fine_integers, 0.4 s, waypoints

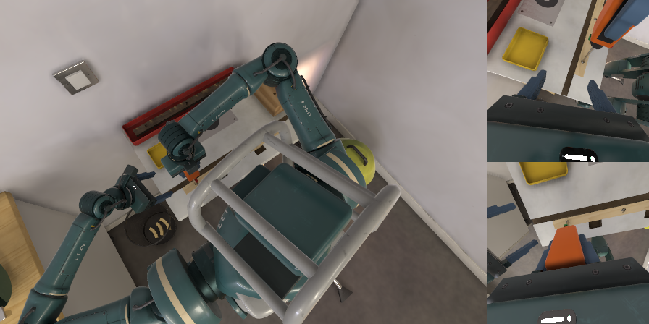R 328 46 152, 1 0 -100, 1 -100 0, 42. L 362 147 93, 8 -66 -74, -99 -12 0, 80. Base. Camera 43 95 884, 27 -25 -93, -60 -80 4
32801,4583,15152,31396,103,112,4173,36240,14750,9271,19159,-16967,7361,7977,0,0,0

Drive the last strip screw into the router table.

32861,4499,14651,31400,135,117,3185,36306,14820,9176,19157,-16959,7351,7978,-16,6,-1
